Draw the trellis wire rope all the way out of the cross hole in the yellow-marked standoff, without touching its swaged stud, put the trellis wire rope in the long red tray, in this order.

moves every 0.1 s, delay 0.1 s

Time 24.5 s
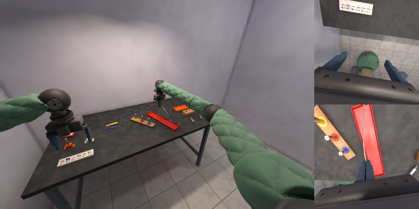C526 R508622485500600500572500570001e587581386 L408593343500600500593500537110e317554257

R510539504e492515499
R505537501e488516500
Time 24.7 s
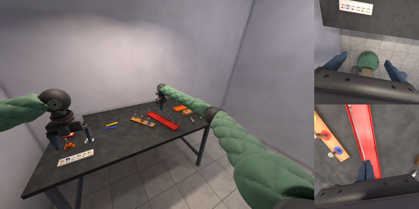C526 R511631487500600500570500572001e588584385 L408594343500600500593500537110e317554257

R502537499e485518500
R500535498e484519500
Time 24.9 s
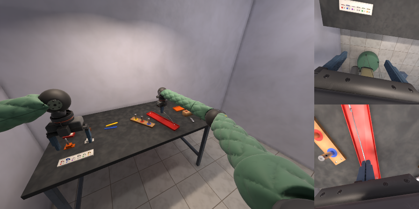C526 R512639488500600500570500571001e588587384 L408594343500600500593500537110e317554257

R500533498e483517501
R500528499e483513501
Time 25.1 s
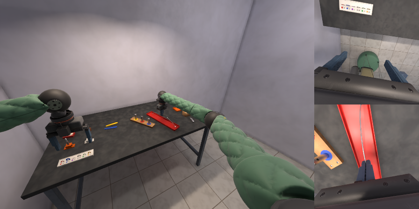C526 R512647488500600500570500571001e587591384 L408594343500600500593500537110e317554257

R500522499
R500516499
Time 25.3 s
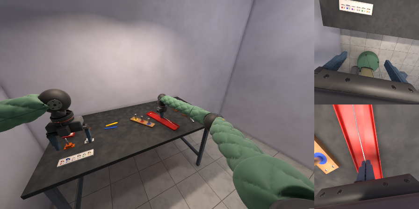C526 R512653488500600500570500571001e586592383 L408594343500600500593500537110e317554257

R500512498
R500506498
